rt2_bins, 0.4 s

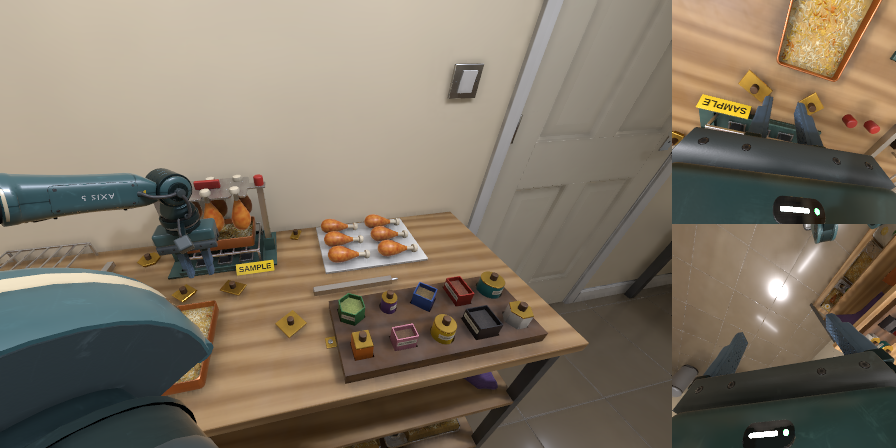R 330 -399 331, 0 0 -100, 0 100 0, 110. L 292 554 94, -1 -1 -100, -76 65 0, 31. Base. Head 34 34. Camera 102 50 525, 68 47 -57, 56 -83 0

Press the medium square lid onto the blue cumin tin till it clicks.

0 128 128 128 128 128 128 0 110 169 100 129 129 130 182 128 128 128 128 128
